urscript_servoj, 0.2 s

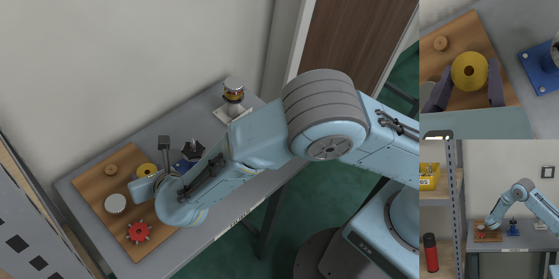R joints 35 49 -5 101 -102 54 -52, 435 -478 59, -22 -80 -57, -96 27 -1, 48. Torso joints 531. Camera 650 -51 805, -39 -45 -80, -75 66 0
servoj([0.6048, 0.8626, -0.0831, 1.7555, -1.7735, 0.9472, -0.8993])
rq_move(86)
set_torso([0.531])

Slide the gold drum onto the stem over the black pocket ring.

servoj([0.6102, 0.7595, -0.0965, 1.8415, -1.7796, 0.9242, -0.9144])
rq_move(120)
